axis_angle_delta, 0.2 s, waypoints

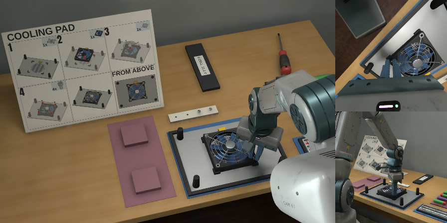R 448 179 46, 0 0 -100, 35 93 0, 8. Base. Camera -353 355 1181, 64 5 -77, 7 -100 -1

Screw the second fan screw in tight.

position: -0.1 0.0 0.0; rotation: 0.00 0.00 -1.00 29.0; gripper: 0.0
base: 0.0 0.0 0.0
